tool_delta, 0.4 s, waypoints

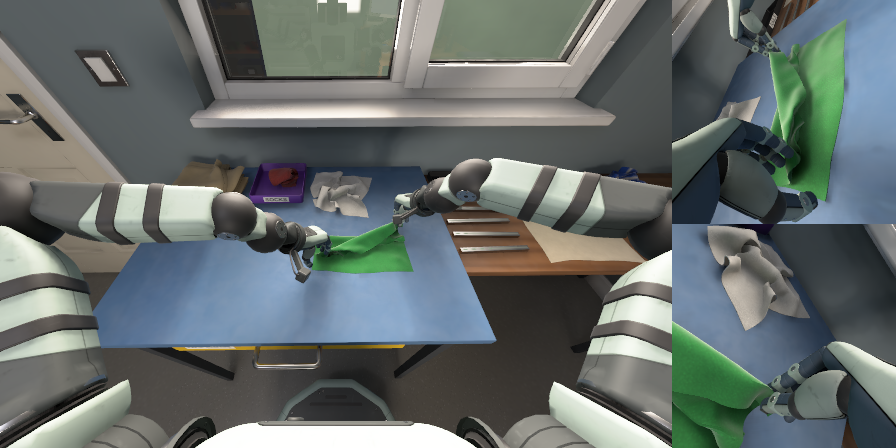R 177 469 421, 0 100 0, -20 0 98, 0, tips 13 32 106, 19 45 106, 3 45 107, -11 38 102. L -46 475 306, 0 100 0, -66 0 -75, 39, tips 13 -14 104, 18 -65 105, 3 -65 105, -10 -66 102. Base. Head 0 49. Camera 1328, 0 75 66, 100 0 0

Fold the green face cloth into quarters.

R499502500500500499505t499496498i499508500m500509499r498517502 L500500500t500500500i500501500m500500500r500500500
